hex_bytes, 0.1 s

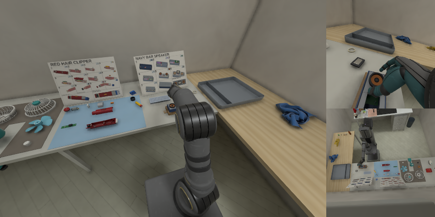R 164 489 570, -1 87 49, 100 0 2, 34, tips 13 7 105, 13 71 105, 5 36 61. Base. Head -16 44. Camera 549, 0 70 72, 100 0 0

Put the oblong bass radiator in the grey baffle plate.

8127FF78C80080080091E800800800800800800800800800800800800800800
